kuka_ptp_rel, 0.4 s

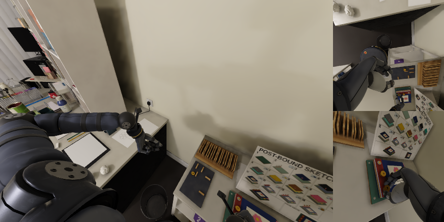R joints -11 23 -34 111 -24 -85 87, 355 -217 61, 0 1 -100, 69 -72 -1, 12, tips 14 32 124, 24 60 125, 6 60 124, -10 43 56, -22 42 51. L joints 29 83 -48 132 83 -59 156, 388 235 305, 33 -81 -49, 19 -45 87, 17, tips 15 -31 125, 24 -62 126, 6 -63 125, -10 -40 66, -21 -39 60. Torso joints 867. Base. Camera 124 42 809, 67 37 -64, 48 -88 0

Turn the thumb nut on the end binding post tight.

R: PTP_REL {A1 3.71, A2 -14.52, A3 7.79, A4 -8.18, A5 -7.11, A6 -16.13, A7 16.46}
R: GRIP(0.0)
L: PTP_REL {A1 -0.02, A2 0.07, A3 -0.01, A4 0.19, A5 -0.13, A6 0.04, A7 0.18}
L: GRIP(16.5)
